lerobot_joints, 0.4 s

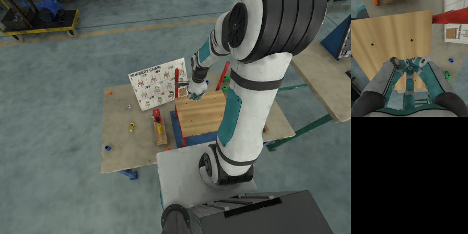R joints 5 17 128 0 35 56, 464 -35 341, 0 0 -100, 49 -87 1, 1, tips 0 -7 145, 9 -3 145, 6 8 146, -4 7 146, -7 -2 145. Torso joints 805. Base. Head -12 62. Camera 5 173 1033, 46 -10 -88, -21 -98 0
{"j1.pos": 4.9, "j2.pos": 16.6, "j3.pos": 128.0, "j4.pos": -0.4, "j5.pos": 35.2, "j6.pos": 56.1, "grip.pos": 0, "thumb_x.pos": 0.0, "thumb_y.pos": -7.2, "thumb_z.pos": 145.4, "index_x.pos": 9.1, "index_y.pos": -2.6, "index_z.pos": 144.9, "middle_x.pos": 6.1, "middle_y.pos": 7.6, "middle_z.pos": 145.6, "ring_x.pos": -4.0, "ring_y.pos": 7.2, "ring_z.pos": 145.6, "little_x.pos": -6.6, "little_y.pos": -1.7, "little_z.pos": 145.2, "t1.pos": 805.5, "forward.pos": 0.0, "left.pos": 0.0, "turn_left.pos": 0.0, "pan.pos": -12.1, "tilt.pos": 62.0}

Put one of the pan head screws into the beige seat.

{"j1.pos": -0.6, "j2.pos": 19.5, "j3.pos": 126.6, "j4.pos": 0.4, "j5.pos": 33.7, "j6.pos": 61.2, "grip.pos": 0, "thumb_x.pos": 0.0, "thumb_y.pos": -1.8, "thumb_z.pos": 142.1, "index_x.pos": 4.1, "index_y.pos": 0.4, "index_z.pos": 142.9, "middle_x.pos": 2.4, "middle_y.pos": 1.4, "middle_z.pos": 141.2, "ring_x.pos": -1.0, "ring_y.pos": 0.2, "ring_z.pos": 141.6, "little_x.pos": -0.6, "little_y.pos": 3.3, "little_z.pos": 141.2, "t1.pos": 805.5, "forward.pos": 0.0, "left.pos": 0.0, "turn_left.pos": 0.0, "pan.pos": -11.9, "tilt.pos": 62.0}
